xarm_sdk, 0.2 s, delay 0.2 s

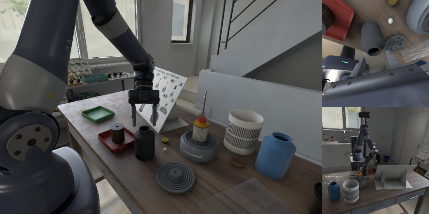R 393 62 145, -27 -39 -88, 83 -56 0, 61. Base. Camera 104 -372 438, 59 70 -40, 77 -64 3
arm.set_servo_cartesian([393.2, 61.9, 145.5, -179.9, 28.6, 55.8])
arm.set_gripper_position(471)
base.move(0.0, 0.0, 0.0)

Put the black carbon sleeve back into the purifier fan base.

arm.set_servo_cartesian([393.3, 61.5, 128.4, -179.9, 28.5, 55.8])
base.move(0.1, 0.0, 0.0)
